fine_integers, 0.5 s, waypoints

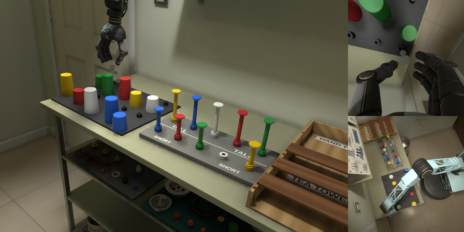R 811 264 134, -4 12 -99, -33 93 13, 43, tips 0 -34 176, 30 32 178, 0 32 178, -30 32 178. Camera -3 -940 540, 66 61 -44, 70 -71 6
81066,26375,13362,5336,-30694,-1950,4260,0,-3384,17581,3034,3175,17778,0,3206,17794,-3034,3171,17778

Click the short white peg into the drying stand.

80754,26281,10089,5336,-30695,-1953,4234,0,-3292,17578,3034,3186,17771,0,3217,17787,-3034,3182,17772
